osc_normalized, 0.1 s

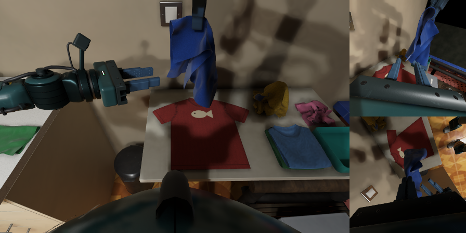R 459 -44 1294, 29 -5 -95, -93 24 -30, 3. L 450 58 1173, 43 -89 -14, -90 -44 0, 36. Base. Head 0 48. Camera 108 0 1408, 67 0 -74, 0 -100 0

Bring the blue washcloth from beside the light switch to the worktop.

[0.000, 0.000, 0.000, 0.000, 0.000, 0.000, 0.94, 0.026, -0.033, -0.011, 0.000, 0.000, -0.020, 0.34, 0.000, 0.000, 0.000, 0.000, 0.000]
